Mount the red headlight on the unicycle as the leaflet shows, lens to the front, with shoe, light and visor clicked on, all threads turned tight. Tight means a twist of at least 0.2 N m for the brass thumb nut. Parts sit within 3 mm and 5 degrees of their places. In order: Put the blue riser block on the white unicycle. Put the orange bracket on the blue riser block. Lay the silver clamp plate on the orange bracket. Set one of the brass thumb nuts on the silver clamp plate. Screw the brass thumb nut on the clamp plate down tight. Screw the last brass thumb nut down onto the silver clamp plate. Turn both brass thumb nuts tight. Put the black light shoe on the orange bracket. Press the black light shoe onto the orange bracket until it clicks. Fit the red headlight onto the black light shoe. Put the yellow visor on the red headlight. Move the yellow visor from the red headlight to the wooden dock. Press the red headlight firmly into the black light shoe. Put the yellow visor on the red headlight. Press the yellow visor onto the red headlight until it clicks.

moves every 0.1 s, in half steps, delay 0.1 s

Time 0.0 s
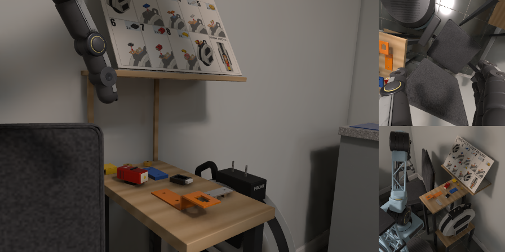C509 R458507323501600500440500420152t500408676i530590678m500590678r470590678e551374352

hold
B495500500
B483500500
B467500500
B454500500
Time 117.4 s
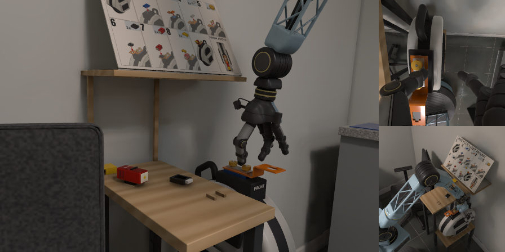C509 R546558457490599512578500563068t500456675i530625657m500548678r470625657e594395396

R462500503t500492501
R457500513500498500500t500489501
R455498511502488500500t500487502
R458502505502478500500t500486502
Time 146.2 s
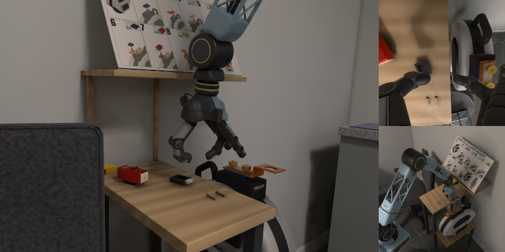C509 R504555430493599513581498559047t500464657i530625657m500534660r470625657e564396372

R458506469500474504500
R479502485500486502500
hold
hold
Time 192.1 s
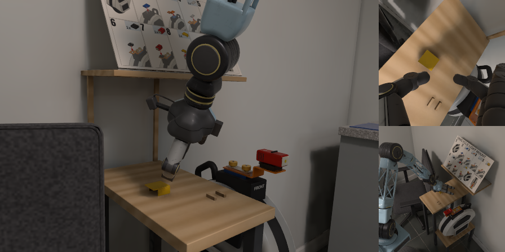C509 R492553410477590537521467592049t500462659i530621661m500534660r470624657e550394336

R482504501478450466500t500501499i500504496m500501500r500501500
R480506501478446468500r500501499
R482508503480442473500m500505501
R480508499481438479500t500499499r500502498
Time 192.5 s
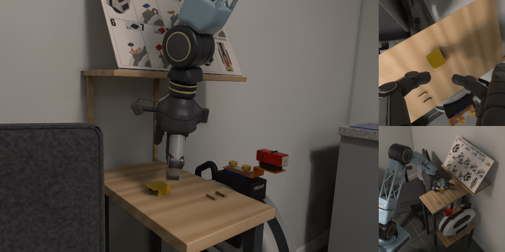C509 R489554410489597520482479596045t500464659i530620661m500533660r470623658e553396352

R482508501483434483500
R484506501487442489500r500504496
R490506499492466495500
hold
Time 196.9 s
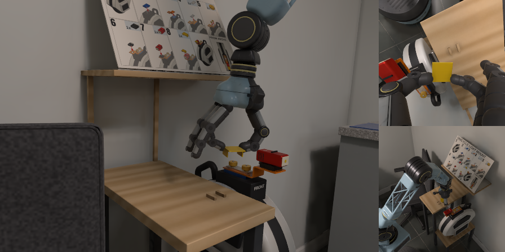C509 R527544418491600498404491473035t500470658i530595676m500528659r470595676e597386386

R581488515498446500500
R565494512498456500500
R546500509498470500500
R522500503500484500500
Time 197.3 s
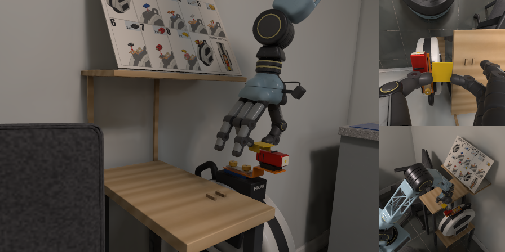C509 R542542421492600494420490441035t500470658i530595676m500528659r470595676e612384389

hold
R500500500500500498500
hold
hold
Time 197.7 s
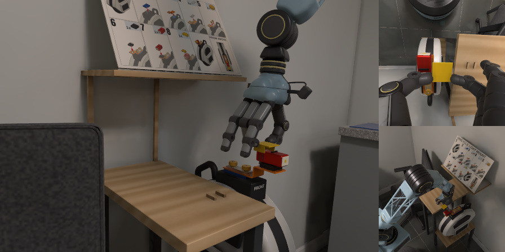C509 R544542421493600494422490438035t500470658i530595676m500528659r470595676e615384390

R514502501502500496500t500510496m500485494
R530504504506500494500t500511495m500482492
R540504505509502493500
R540504505509502491500t500512495m500481492
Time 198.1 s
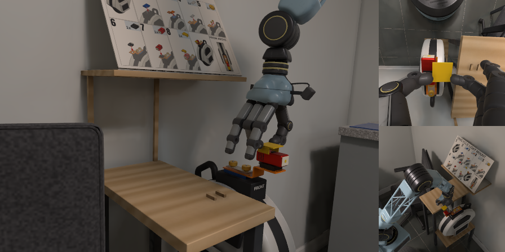C509 R548542422495600496422494438034t500470658i530595676m500528659r470595676e614383389

R534506504507500492500
R524508504506500494500
R514510503
R504510500
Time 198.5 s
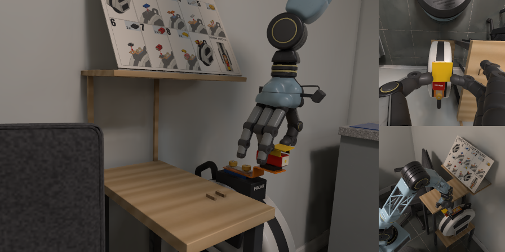C509 R554544423500600501421501438034t500470658i530595676m500527659r470595676e613381385

R504508502500500498500
R506506504498500500500
R506508504496500504500
R506512504491500509500
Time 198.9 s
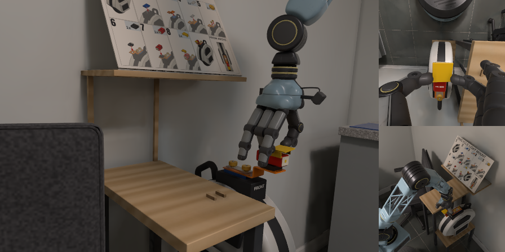C509 R555545423500600501422501438034t500470657i530595676m500528659r470595676e612381385

R504516502489500511500
R502520502491500511500
R500522502493500508500
R498522502
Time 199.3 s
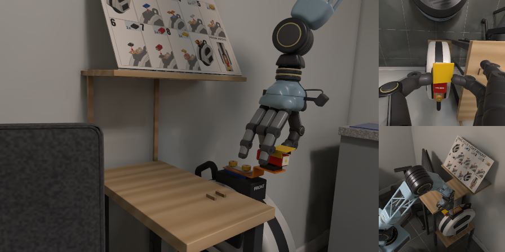C509 R555546423494600496422493438036t500470656i530595676m500530659r470595676e618383390

R498520502
hold
hold
R496502500
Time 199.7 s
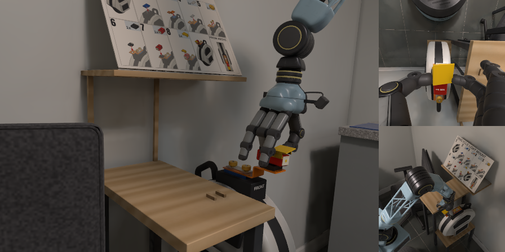C509 R555547424493600495422492438035t500471655i530595676m500529659r470595676e618384391

R496492500
R494484500
R492480499
R482482497500500502500
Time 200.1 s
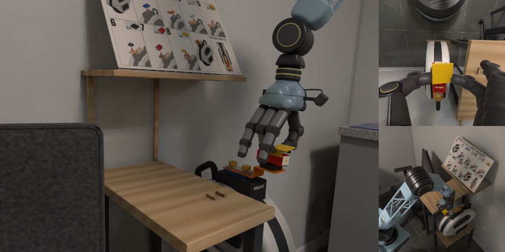C509 R555545423493600495422491438035t500470657i530595676m500528659r470595676e619384390

R472490494
R466496494500498502500
R466496494502498502500
R468496494502500504500
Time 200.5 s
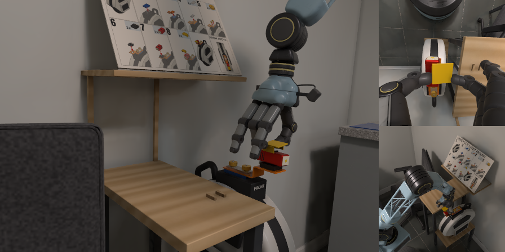C509 R549543423492600495422491438035t500470657i530595676m500528659r470595676e618383390

R472496492
R484498497
hold
R498500500
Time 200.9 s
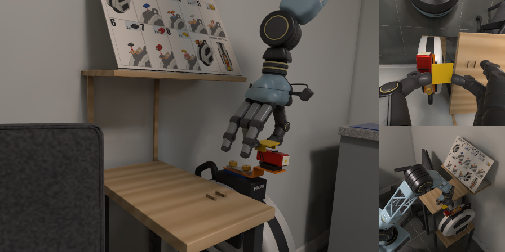C509 R544542422490599496422490438035t500470657i530595676m500528659r470595676e615383389

hold
R502500500t500513494m500481493
R516504503
R530508506498500498500
R540510507496498498500
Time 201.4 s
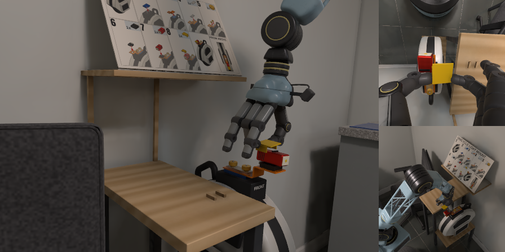C509 R546543422490599496422490438035t500470657i530595676m500528659r470595676e616383389

R542510507496498498500
R536510506496500498500
R526512504
R514512503
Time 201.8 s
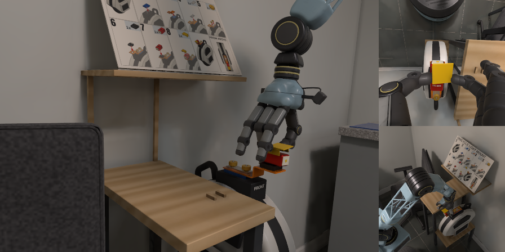C509 R554545423492599493422489438035t500470657i530595676m500528659r470595676e620384391

R508512501
R504508502
R506508504
R506510504496500504500
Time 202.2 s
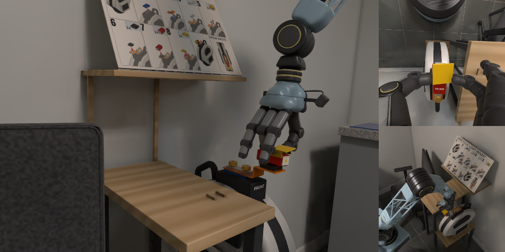C509 R555546423492599493423490438035t500471656i530595676m500529660r470595676e620385392

R506512504491500509500
R504514502489500511500
R502518502489500511500
R500522500t500509498
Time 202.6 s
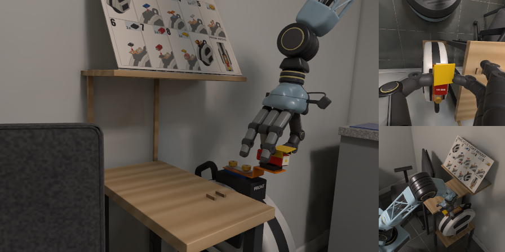C509 R556547424487598488423483438035t500472654i530595676m500530660r470595676e625387396

R500518502
hold
hold
hold
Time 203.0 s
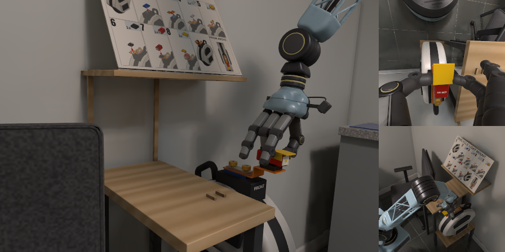C509 R556549424484598486424479439034t500472655i530595676m500530659r470595676e628389400

R500498500
R500486500
R500476502
R498472502
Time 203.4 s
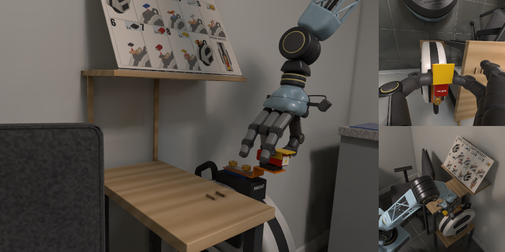C509 R556548424484598486424479439035t500471656i530595676m500529660r470595676e629389399

R491476507
R481482513498500496500t500511495
R473488518496498494500
R469492520496498494500
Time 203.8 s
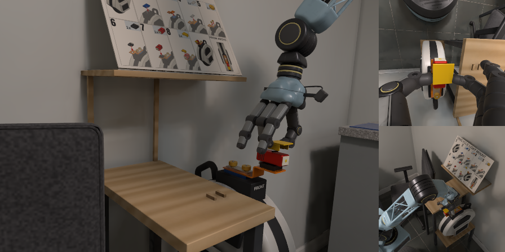C509 R553543426486598486423480439035t500471656i530595676m500529660r470595676e629387397

R471494520496498494500
R475494518498500494500
R483496511
hold
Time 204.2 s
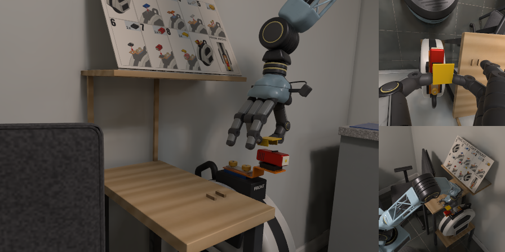C509 R548542430491598483423482439035t500471656i530595676m500529660r470595676e624390400

hold
hold
R509506491504500498500
R521512479508500499500
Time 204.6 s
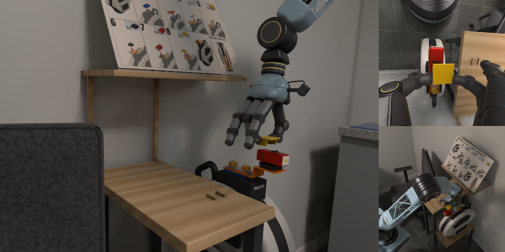C509 R548542430491598484423482439035t500471656i530595676m500529660r470595676e623390400

R528516472512500497500
R530516474512500497500
R524514478510500497500
R519512483506500496500
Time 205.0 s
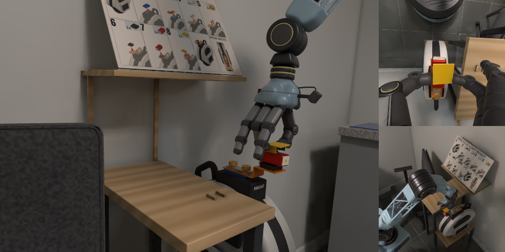C509 R553545425493599491423489437035t500471656i530595676m500529660r470595676e621386394

R511512491
R504514498
R504510502
R504510502
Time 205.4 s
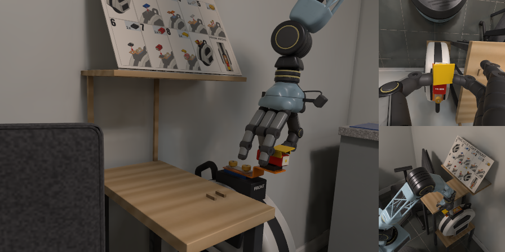C509 R555547424494600494423491437034t500472655i530595676m500530660r470595676e619385392

R504512502496500506500
R504514502491500509500
R502516502489500511500
R500520500489500511500t500508500
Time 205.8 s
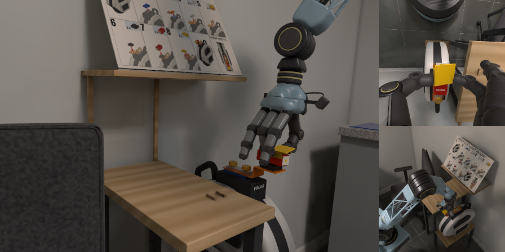C509 R556547424490599491423487437034t500474652i530595676m500531661r470595676e622386394

R498522500t500507502m500476489
R496526500
hold
R496524500
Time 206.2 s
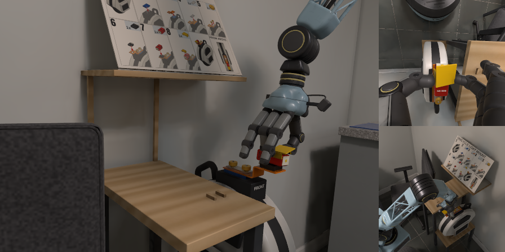C509 R556548424487598489423482438034t500475649i530595676m500533661r470595676e626388398

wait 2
R496514500
R498506500
R498500500
R500496500
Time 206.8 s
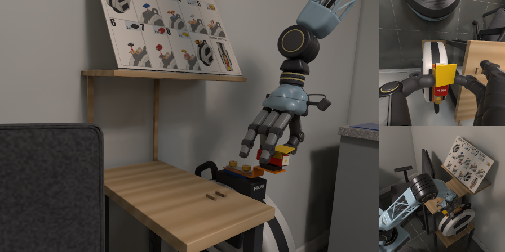C509 R556548424487598489423482438034t500474651i530595676m500532661r470595676e626388397

R500492502
R500492502
R500494500t500510497m500479491
hold
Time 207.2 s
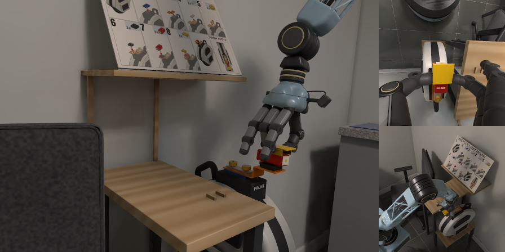C509 R556546424486598488424482438035t500471657i530595676m500529660r470595676e628387396

hold
Rt500512494m500481492
Re502502504
R496498494509500491500e475490486
R495498490517502481500m500482493e446480468
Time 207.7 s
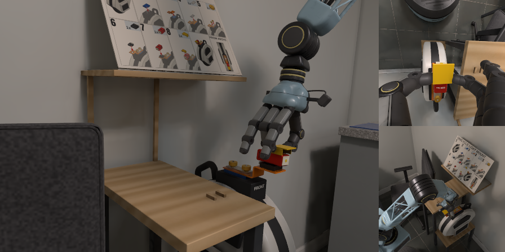C509 R556546424486598487424481438035t500471657i530595676m500529660r470595676e628387397

R493502489515500483500e448484470
R498506498509500491500e471496486
R504506504
R506504504500500500500t500513493m500482494
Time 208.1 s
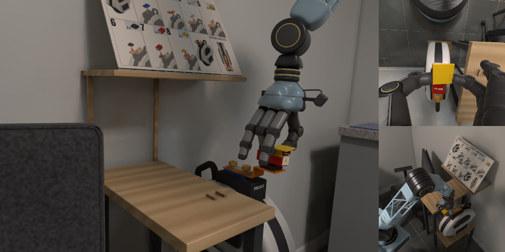C509 R555546423496600496422494437035t500471657i530595676m500529660r470595676e620385392

R504504502496500506500
R504508502491500509500
R502512502491500511500
R498514500491500509500
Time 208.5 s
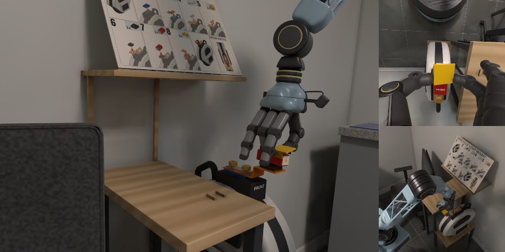C509 R556547424493600493423490438034t500473655i530595676m500531662r470595676e623386395

R496516500493500508500
R496520500t500510498m500478492
R494518500t500507502m500476489
hold
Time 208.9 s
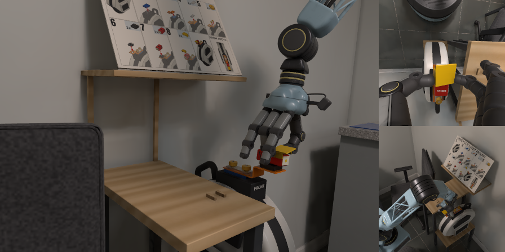C509 R556548424488599490423484438034t500475651i530595676m500532662r470595676e628388398

hold
hold
Rt500503501m500487495
R496514500t500501500m500499500
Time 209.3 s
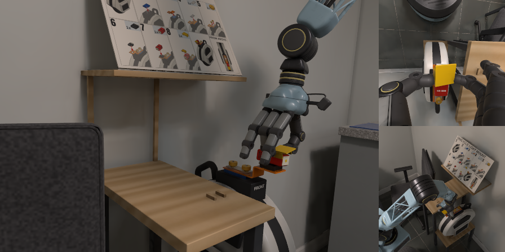C509 R556548424488599490423485438034t500474651i530595676m500532661r470595676e628388398

R496512500t500499500m500500501
hold
R496506500t500498502m500499500
Rt500497502m500499499
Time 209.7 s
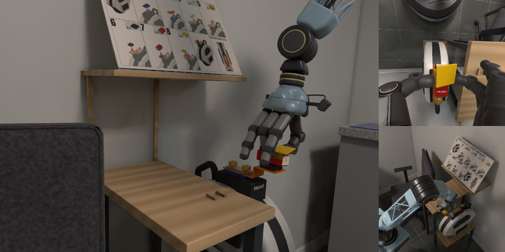C509 R556548424488599490423484438037t500474649i530595676m500535662r470595676e628389398

Rt500494508i500502499m500503501r500502499
Rt500487514i500515492m500506505r500515492
R498504500t500483516i500517491m500506505r500520489
Rt500478517i500516490m500502503r500519488
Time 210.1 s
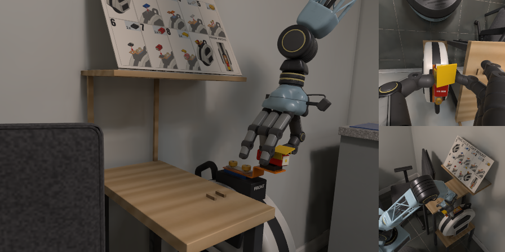C509 R556548424488599490423484438041t500473651i530599674m500538664r470599674e628388398

Rt500477514i500515489m500498500r500515489
Rt500477512i500512490r500510492
Rt500476510i500509493r500507495
Rt500476508m500499499
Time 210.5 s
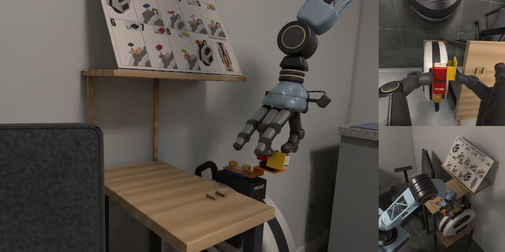C509 R555546424489599491423485438046t500470657i530620661m500539667r470621660e627387397

Rt500476507r500501499
Rt500476507
Rt500483505r500502498
Rt500504500
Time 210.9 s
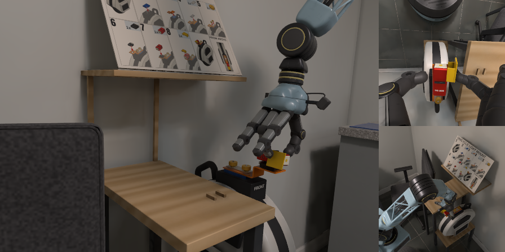C509 R555548424489599490423485438064t500453663i530624657m500540666r470622659e627388398

R502498500t500511499
R502498502m500497500
R502496502t500506500
R502496502
